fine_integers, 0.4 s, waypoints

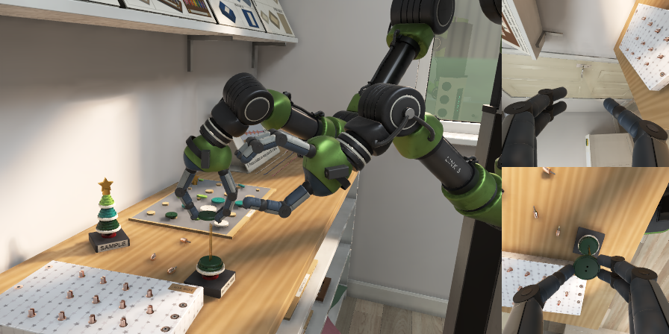R 587 143 962, 1 0 -100, -100 1 -1, 31, tips 0 -24 145, 12 25 146, -12 24 146. L 507 338 1092, 96 26 -13, -13 -3 -99, 53, tips 0 35 145, 12 -35 146, -12 -35 146. Base. Camera 512 907 1265, -1 -96 -26, -100 0 4
58741,14303,96170,-22074,22307,-157,3126,0,-2392,14528,1151,2493,14639,-1152,2395,14597,50670,33769,109222,-14287,10947,-9595,5304,0,3543,14531,1152,-3471,14640,-1151,-3471,14640,0,0,0

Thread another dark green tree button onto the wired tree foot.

58197,13850,95522,-22076,22317,-153,1621,0,-933,14092,1152,947,14170,-1151,1147,14222,50669,33791,109219,-14278,10949,-9589,5326,0,3575,14530,1152,-3434,14619,-1151,-3434,14619,13,-6,-1
